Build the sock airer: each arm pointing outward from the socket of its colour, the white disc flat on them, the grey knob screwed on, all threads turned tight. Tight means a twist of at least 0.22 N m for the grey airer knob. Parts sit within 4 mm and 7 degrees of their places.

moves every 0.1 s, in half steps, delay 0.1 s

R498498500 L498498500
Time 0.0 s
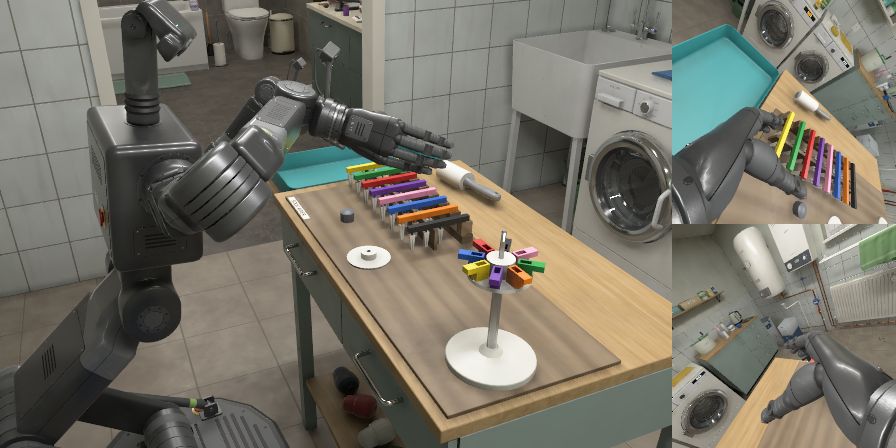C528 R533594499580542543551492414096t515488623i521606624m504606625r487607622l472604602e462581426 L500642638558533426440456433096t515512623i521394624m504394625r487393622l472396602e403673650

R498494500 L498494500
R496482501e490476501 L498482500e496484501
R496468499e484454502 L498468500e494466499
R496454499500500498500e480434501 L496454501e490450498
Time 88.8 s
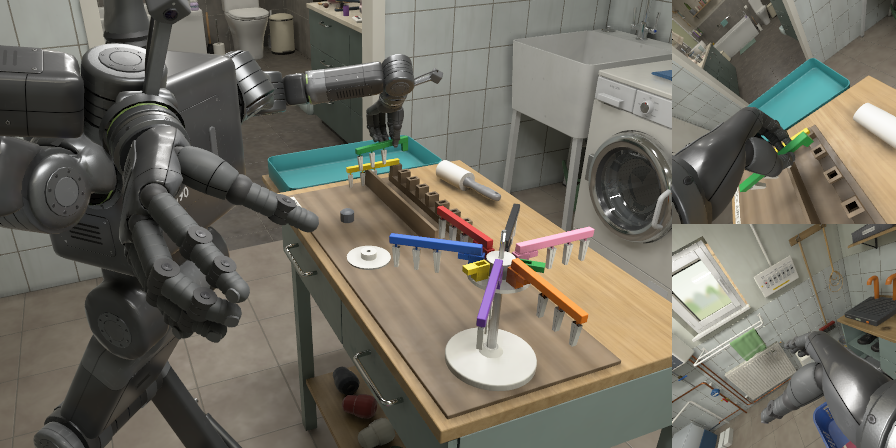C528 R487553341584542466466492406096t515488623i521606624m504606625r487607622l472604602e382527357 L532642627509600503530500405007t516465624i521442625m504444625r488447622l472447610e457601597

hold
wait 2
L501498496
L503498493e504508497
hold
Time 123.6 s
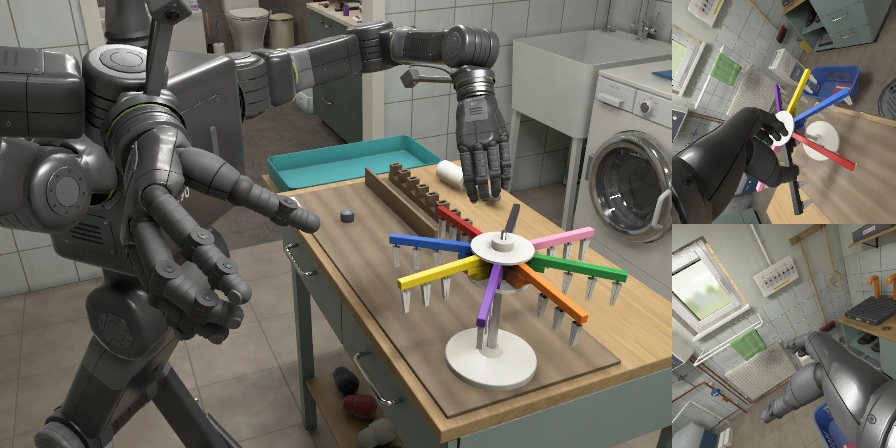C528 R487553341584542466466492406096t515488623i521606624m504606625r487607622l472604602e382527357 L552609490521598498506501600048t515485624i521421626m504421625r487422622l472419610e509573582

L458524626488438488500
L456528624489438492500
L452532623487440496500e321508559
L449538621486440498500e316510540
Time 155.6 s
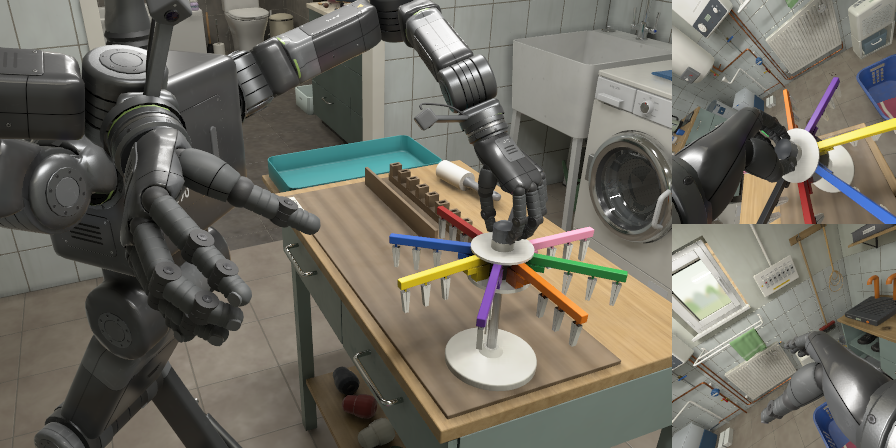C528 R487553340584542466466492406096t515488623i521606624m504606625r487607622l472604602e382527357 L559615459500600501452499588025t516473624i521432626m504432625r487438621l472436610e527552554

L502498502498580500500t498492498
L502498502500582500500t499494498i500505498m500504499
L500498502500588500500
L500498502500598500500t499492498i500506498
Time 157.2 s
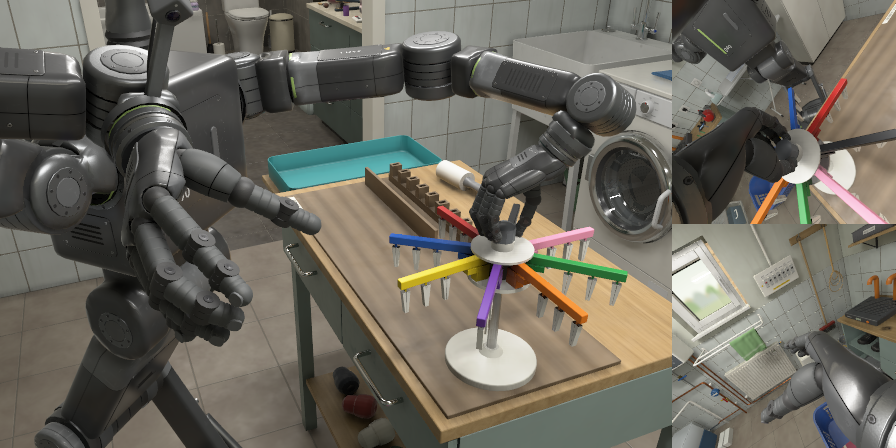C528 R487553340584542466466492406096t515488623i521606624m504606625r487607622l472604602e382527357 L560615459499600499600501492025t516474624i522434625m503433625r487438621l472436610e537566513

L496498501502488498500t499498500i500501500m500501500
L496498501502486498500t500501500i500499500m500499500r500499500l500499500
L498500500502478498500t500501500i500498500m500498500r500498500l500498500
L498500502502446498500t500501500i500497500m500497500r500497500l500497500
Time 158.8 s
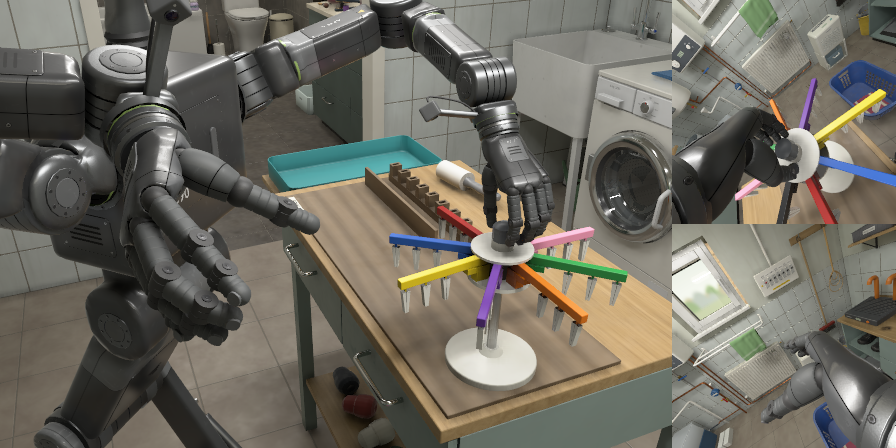C528 R487553340584542466466492406096t515488623i521606624m504606625r487607622l472604602e382527357 L559615459500600500455500589044t515483624i521424625m504424625r487424621l472421609e526551554

L500498498500422500500
L502498498500414500500
L502498500500406500500
L502498500500398500500e515466425
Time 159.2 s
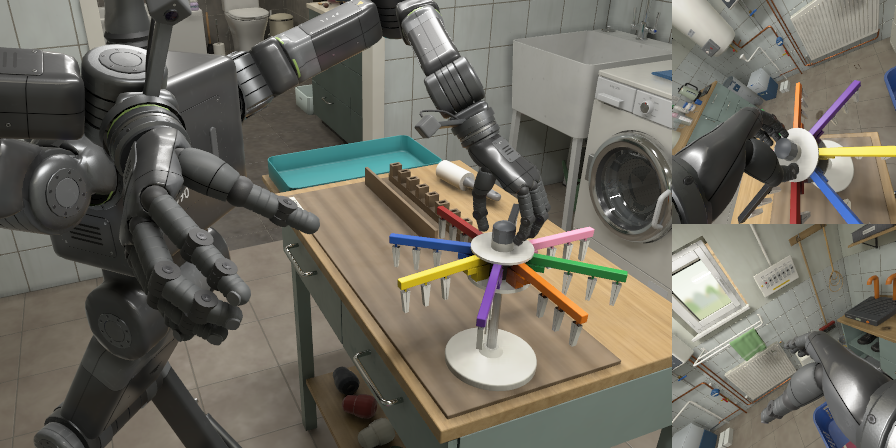C528 R487553340584542466466492406096t515488623i521606624m504606625r487607622l472604602e382527357 L559615459500600500414499551044t515483624i521424625m504424625r487424621l472421609e528547548

L502498500500388500500
L504498499500384500500
L502500500500382500500e511480385
L502500502500380500500
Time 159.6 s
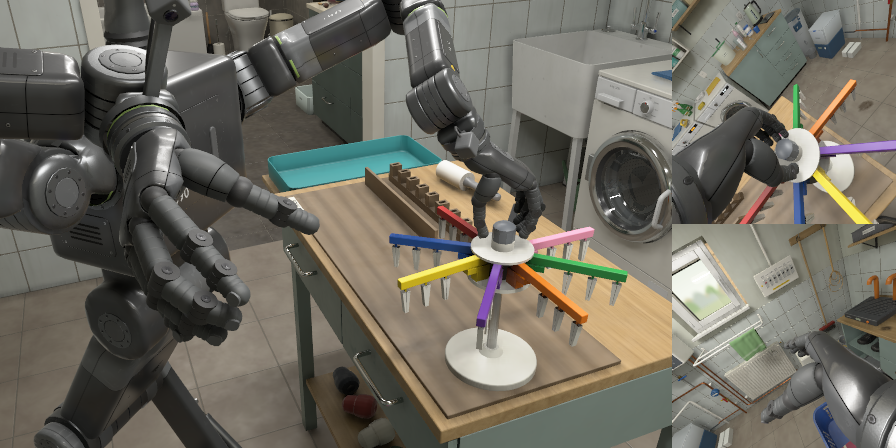C528 R487553340584542466466492406096t515488623i521606624m504606625r487607622l472604602e382527357 L559615459500600499403500477044t515483624i521424625m504424625r487424621l472421609e531542529

L500498502502382500500
L498500502502382502500t500495500i500505500m500505500r501505500l500507500e504514404
L498500502500382502500
L499500504500402502500i500505500m500505500l501506500
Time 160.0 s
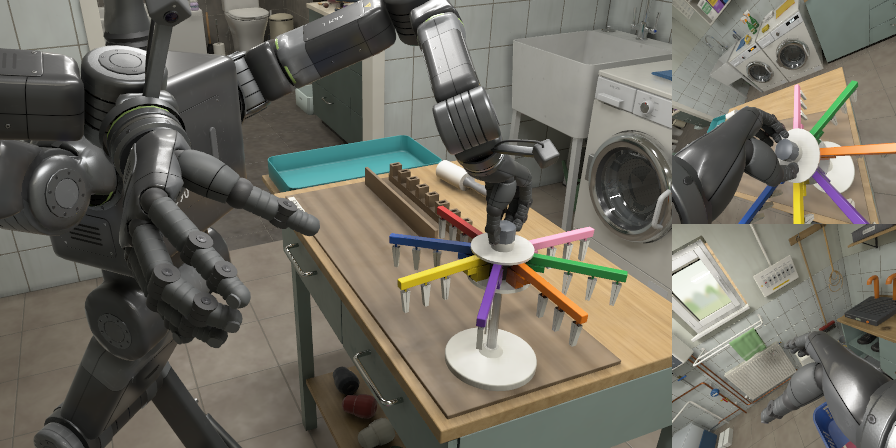C528 R487553340584542466466492406096t515488623i521606624m504606625r487607622l472604602e382527357 L560615459500600500450500414037t515480624i521428625m504428625r488427621l472426609e531544510

L498500502500446502500t500496500i500505500m500505500r500504500l501506500
Lt500496500i500505500m500505500r500504500l500505500
Li500505500m500505500r500504500l500505500
Lt500496500i501500500m500505500r500504500l500505500
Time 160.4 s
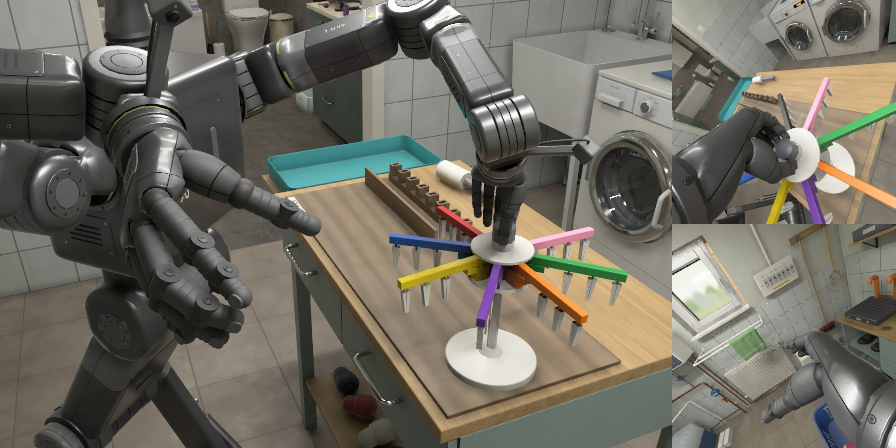C528 R487553340584542466466492406096t515488623i521606624m504606625r487607622l472604602e383527357 L560615459500600500472500404029t515476624i521432626m504433625r488432621l472432609e532546506

L498498502500504498500t500501500i500499500m500505500r500504500l500505500
L500498502500522500500t500497499i500503499m500500499r500506500
L500498502500562500500t500493499i499507499m501501499
L500498502498598500500t500491499m501502499e497474559
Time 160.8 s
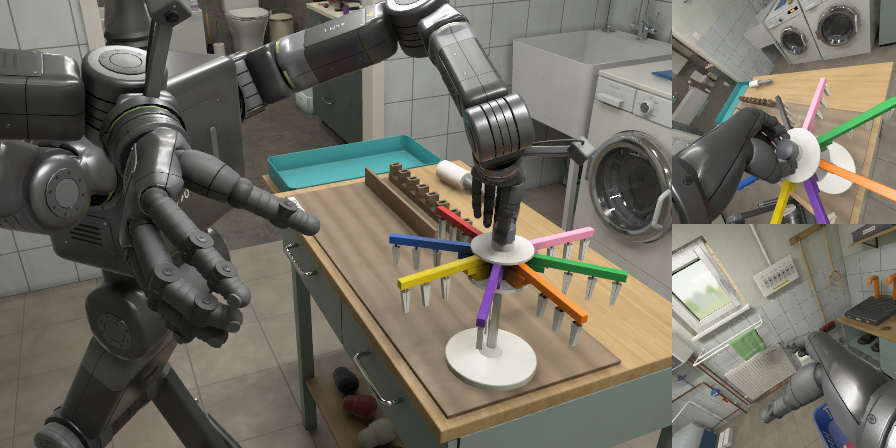C528 R487553340584542466466492406096t515488623i521606624m504606625r487607622l472604602e382527357 L560615459500600501455500411027t515475624i521432626m504434625r488438621l472437609e532545509

L498498502498616500500i500506499
L498498502500618500500
L498500500500620500500t500493498m500503499e493496602
L498500500500620500500t500492498
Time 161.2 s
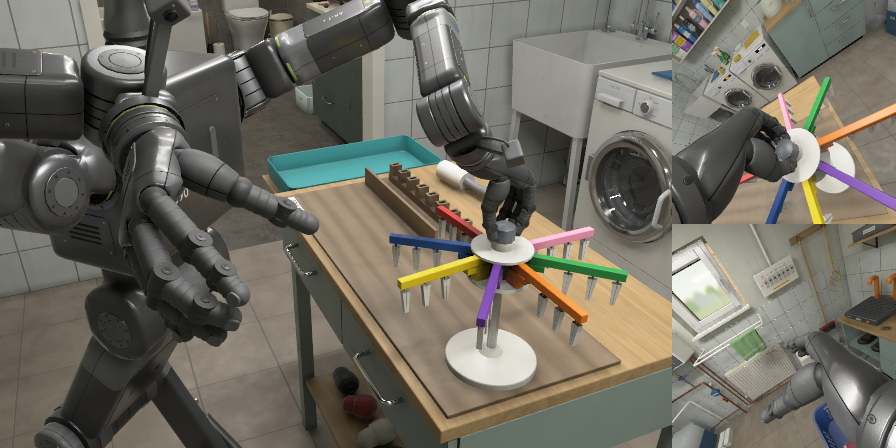C528 R487553340584542466466492406096t515488623i521606624m504606625r487607622l472604602e382527357 L559615459500600500405500470026t515474625i521432626m504434626r488439621l472437609e531542526

L496498501498620500500e485518614
L496498501498616500500i500507498
L496498503500610500500t500491498m500504499
L496498501500602500500t500490498i500508498e484530571
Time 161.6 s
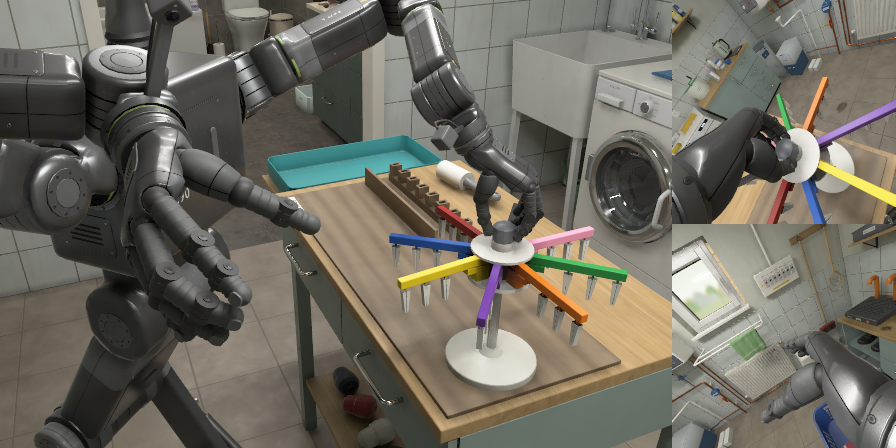C528 R487553340584542466466492406096t515488623i521606624m504606625r487607622l472604602e382527357 L559615459500600501412500547026t515474624i521432626m504434626r488439621l472437609e528547547

L498498500498592500500
L498498500498584500500
L498498500498578500500
L498498500500578500500
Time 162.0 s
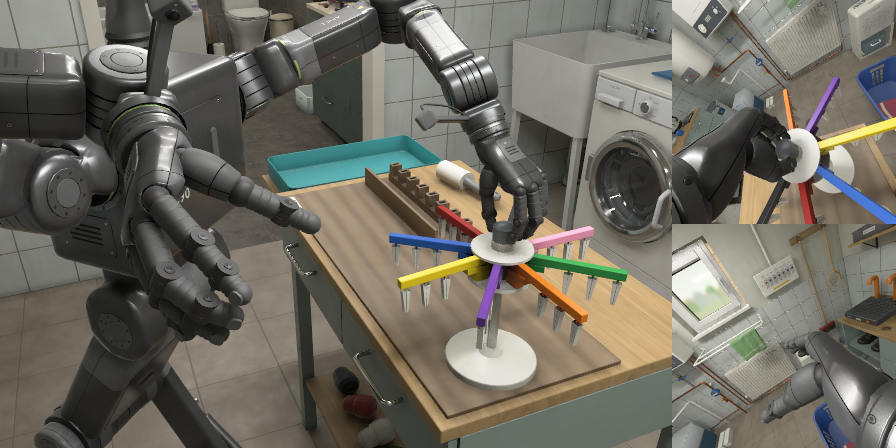C528 R487553340584542466466492406096t515488623i521606624m504606625r487607622l472604602e382527357 L559615459500600500453500588026t515474624i521432626m503434626r488439621l472437609e527553554

L498498502500580500500
L498498502500582500500
L498500502500590500500
L496500503500598500500
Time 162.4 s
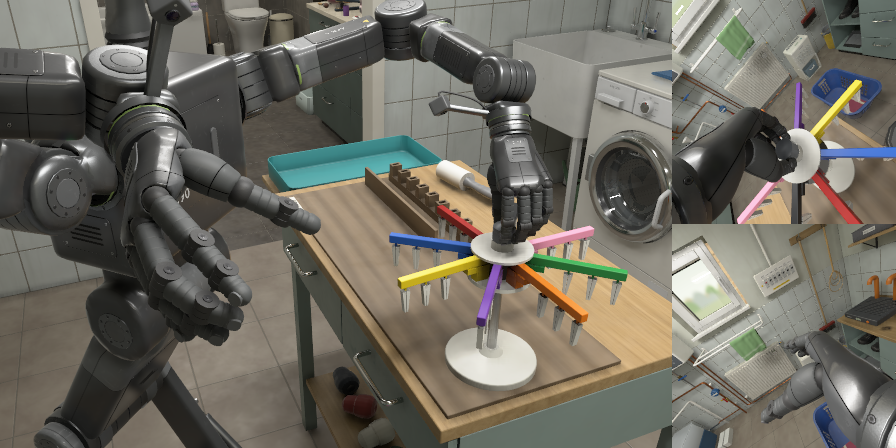C528 R487553340584542466466492406096t515488623i521606624m504606625r487607622l472604602e382527357 L559615459500600501506499600026t515474624i521432626m503434626r488439621l472437609e530562552

L496500503500608500500e532530429
L498500502500614500500
L498500502500620500500e530510388
L498500502500620500500
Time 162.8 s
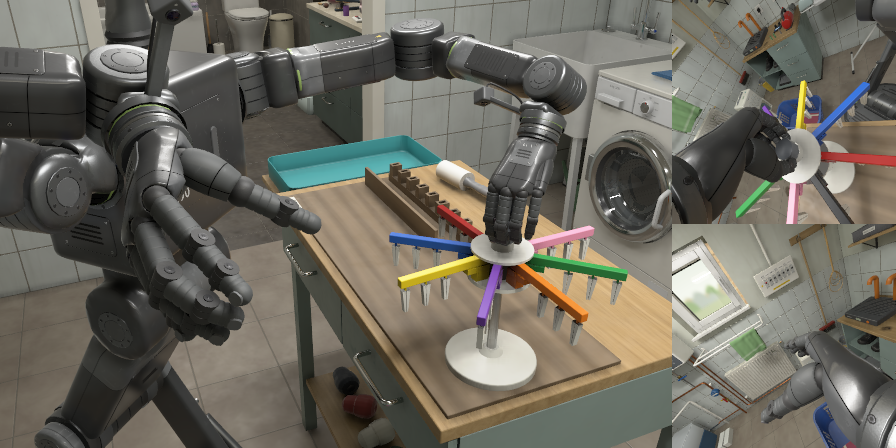C528 R487553340584542466466492406096t515488623i521606624m504606625r487607622l472604602e382527357 L559615459500600500573500568026t515474624i521433626m503434626r488439621l472437609e536567535

L498500502500622500500
L499500504500620500500e503498386
L499498504502592500500
L499498504502550498500
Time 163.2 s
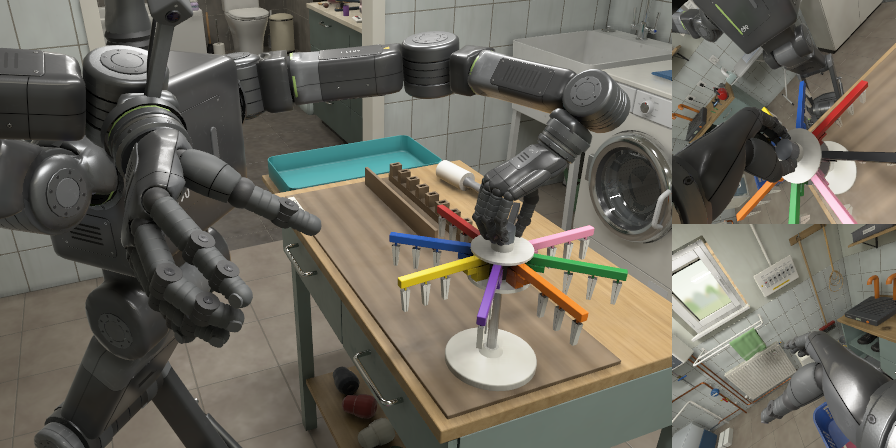C528 R487553340584542466466492406096t515488623i521606624m504606625r487607622l472604602e382527357 L559615459499600499600501499026t516474625i521433626m504435626r488439621l472437609e537567514

hold
hold
hold
L499498504502494500500t500492498i499505499m500501499
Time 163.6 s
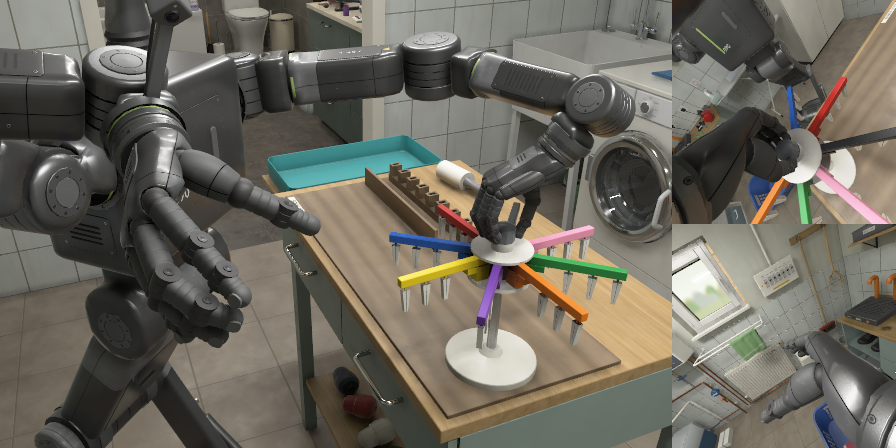C528 R487553340584542466466492406096t515488623i521606624m504606625r487607622l472604602e382527357 L559615459500600499600500492026t516475625i521433626m504435625r488439621l472437609e537567513

L499498504502488500500t500498500i500501500m500501500
L499498504500484500500t500501500i500499500m500499500r500499500l500499500
L499498504500478500500t501501500i500499500m500499500r500498500l500498500
L499498504500446500500t501502500i500498500m500498500r500497500l500497500
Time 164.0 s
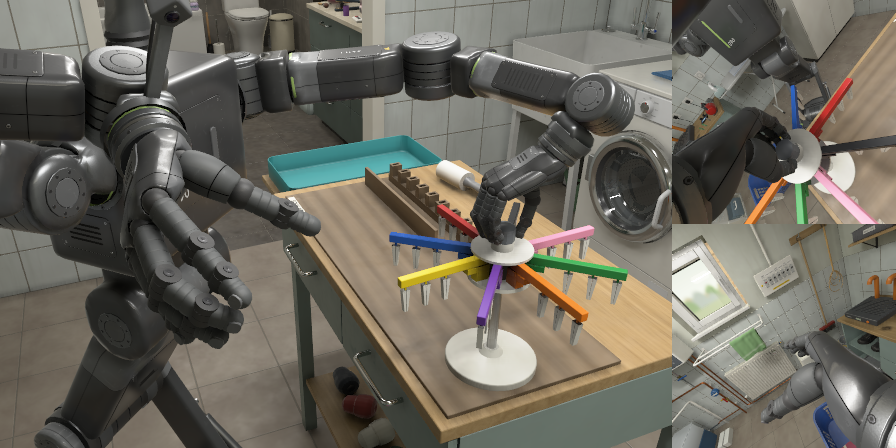C528 R487553340584542466466492406096t515488623i521606624m504606625r487607622l472604602e382527357 L559615459500600500600500502029t515477625i521432626m503434626r488438621l472436609e538567515

L499498504500410498500t501502500i500497500m500497500r500497500l500497500e499496587
L499498504500388498500t501505500i500494500m500493500r500492500l500492500
L497498505498380500500t500506500i500493500m500491500r500490500l500487500
L496496503498380500500r500489500e473488619
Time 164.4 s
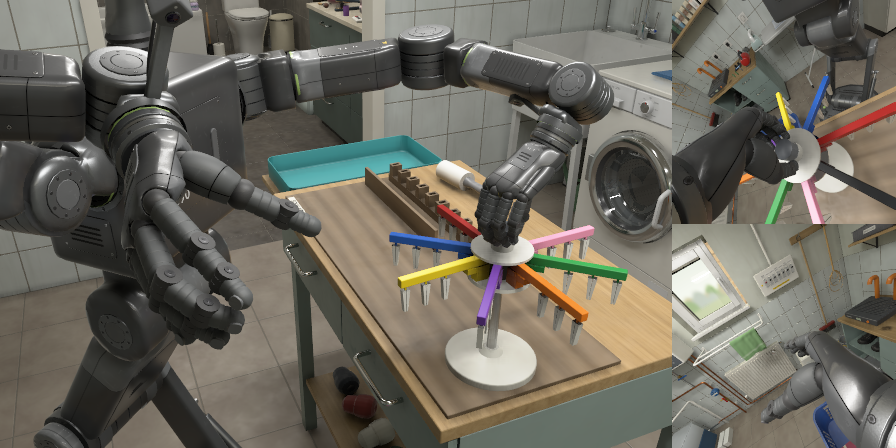C528 R487553340584542466466492406096t515488623i521606624m504606625r487607622l472604602e382527357 L559615459500600501577499564039t516481625i521426626m503427626r488430621l472428609e536567534

L498496500498382500500t499502500
L498496500498390500500
L498498498498396498500m501500500e466462570
L498496498498404498500e469446547
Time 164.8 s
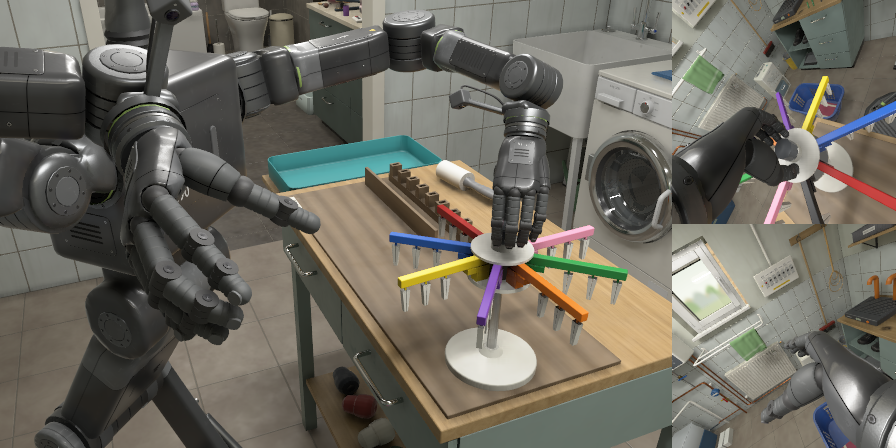C528 R487553340584542466466492406096t515488623i521606624m504606625r487607622l472604602e382527357 L559615459500600501511499599045t515483625i521424626m504423626r488423621l472421609e530562551

L498496498498416500500
L498498500498420500500
L500498500498422500500
L500498500498424500500e495468491
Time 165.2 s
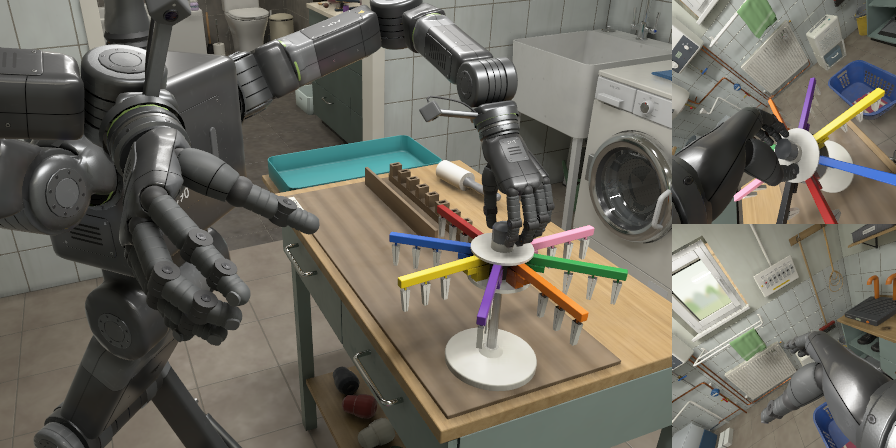C528 R487553340584542466466492406096t515488623i521606624m504606625r487607622l472604602e382527357 L559615459500600500456500590045t515483625i521424626m504423626r488423621l472421609e526552554

L500498500500424500500
L502498500500418500500
L502498498500408500500
L502498498500400500500
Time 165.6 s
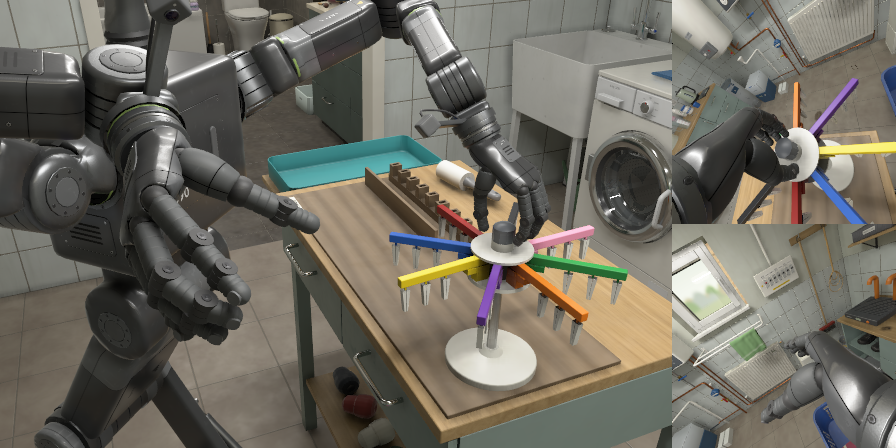C528 R487553340584542466466492406096t515488623i521606624m504606625r487607622l472604602e382527357 L559615459500600500415499553045t515483625i521424626m504423626r488423621l472421609e527547548

L502498498500390500500e518470406
L502500500500384500500
L502498500500382500500e511478385
L500500502502380500500
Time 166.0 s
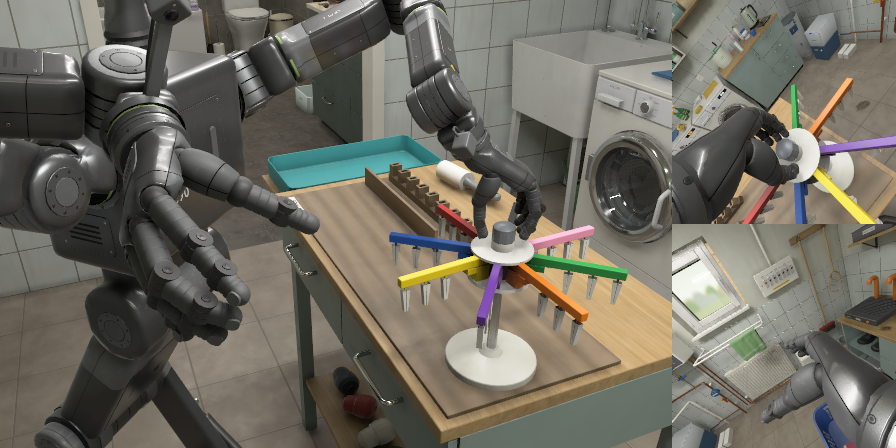C528 R487553340584542466466492406096t515488623i521606624m504606625r487607622l472604602e383527357 L559615459500600499402500481045t515483625i521424626m504423626r488423621l472421609e531542530

L500500502502380500500
L498500502500382502500t500495500i500505500m500504500r500503500l500505500e506514402
L500500502500382502500t500494500i500506500m500506500r500505500l500506500
L501498504500392502500t500494500i500507500l500506500e497514428
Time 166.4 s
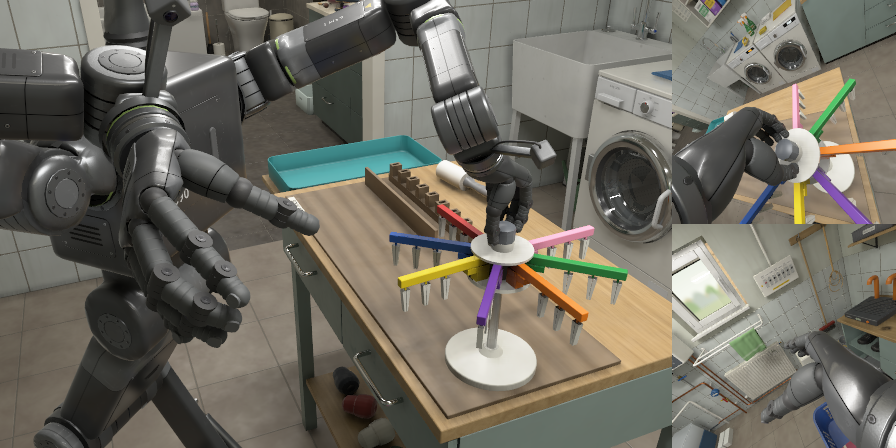C528 R487553340584542466466492406096t515488623i521606624m504606625r487607622l472604602e382527357 L560615459500600500447500415038t515480625i521427626m504427626r488426621l472425609e532544511

L498500502500430500500t500494500i500507500m500506500r500504500l500506500e493502453
Lt500495500i500507500m500506500r500504500l500505500
Lt500494500i500502500m500506500r500504500l500505500
Lt500498499i499504499m500501499r500505500l500506500
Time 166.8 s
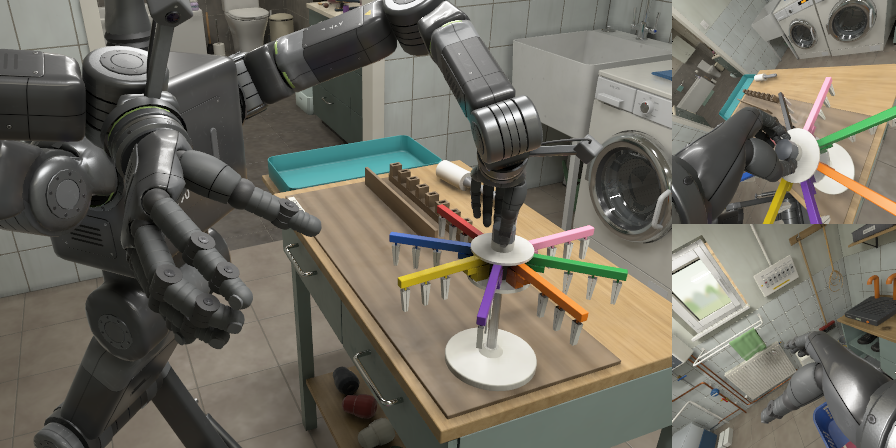C528 R487553340584542466466492406096t515488623i521606624m504606625r487607622l472604602e382527357 L560615459500600500475500403028t515475625i522432626m504432626r488431621l472432609e531544505

L498498502500504500500t501487496i499509497m500503498r500508500l500505500
L498498502500512500500t502477493i499514496m500506497
L498498502500546500500t502472490i499517495m500508497e497482523
L498498502500580500500t502472490i499518494
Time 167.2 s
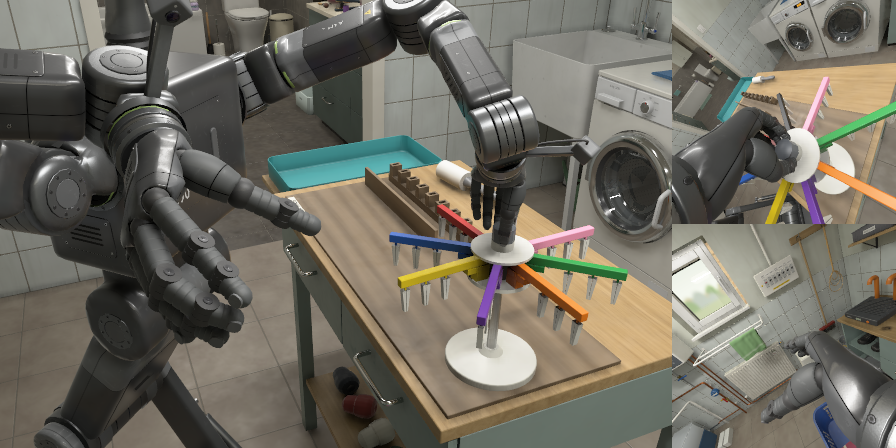C528 R487553340584542466466492406096t515488623i521606624m504606625r487607622l472604602e382527357 L560615458500600500463500407025t516472624i521433626m504432625r488439621l472437609e531543507

L497498505500602500500m500509497l501501500
L499496504500608500500
L499496504500608500500
L498496502500610500500
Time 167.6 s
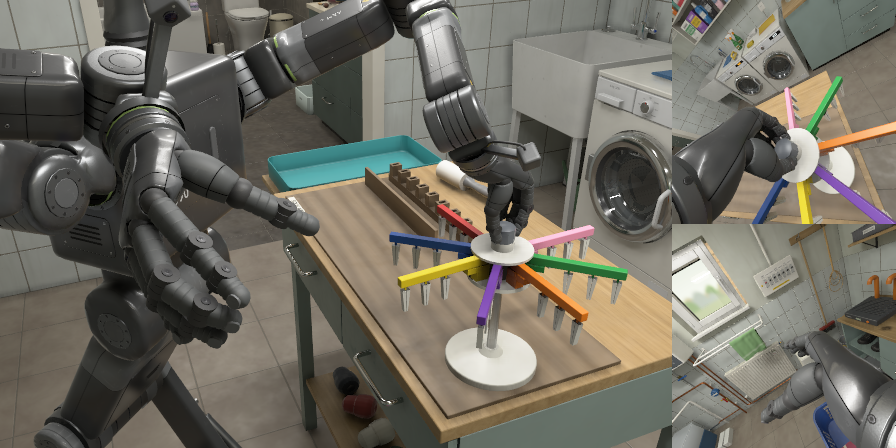C528 R487553340584542466466492406096t515488623i521606624m504606625r487607622l472604602e382527357 L559615458500600500411500454024t517472624i521433626m503433625r488439621l473437609e530540521

L498498502498610500500e491510604
L498498502498612500500t499474490m501508497
L499496504500610500500
L499496504500608500500e484530593
